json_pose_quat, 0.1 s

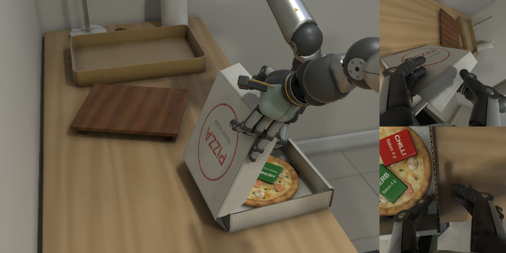R 415 -142 27, 38 -4 -93, 8 -99 7, 39, tips 0 -29 145, 23 27 147, 0 27 147, -23 102 129. L 540 55 272, 26 -74 -62, -36 -67 65, 70, tips 0 45 145, 23 -42 146, 0 -43 146, -23 -100 131. Base. Camera 840 849 791, -18 -81 -56, -97 22 -1
{"right": {"position": [0.415, -0.142, 0.027], "rotation": [0.029, 0.980, 0.045, 0.190], "gripper": 0.039, "thumb": [0.000, -0.029, 0.145], "index": [0.023, 0.027, 0.147], "middle": [0.000, 0.027, 0.147], "ring": [-0.023, 0.102, 0.129]}, "left": {"position": [0.540, 0.055, 0.272], "rotation": [0.390, 0.892, -0.116, 0.199], "gripper": 0.070, "thumb": [0.000, 0.045, 0.145], "index": [0.023, -0.042, 0.146], "middle": [0.000, -0.043, 0.146], "ring": [-0.023, -0.100, 0.131]}, "base": [0.000, 0.000, 0.000]}

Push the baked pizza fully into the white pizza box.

{"right": {"position": [0.416, -0.140, 0.024], "rotation": [0.029, 0.980, 0.044, 0.191], "gripper": 0.038, "index": [0.023, 0.028, 0.146], "middle": [0.000, 0.028, 0.146], "ring": [-0.023, 0.103, 0.129]}, "left": {"index": [0.023, -0.043, 0.146], "ring": [-0.023, -0.103, 0.128]}}
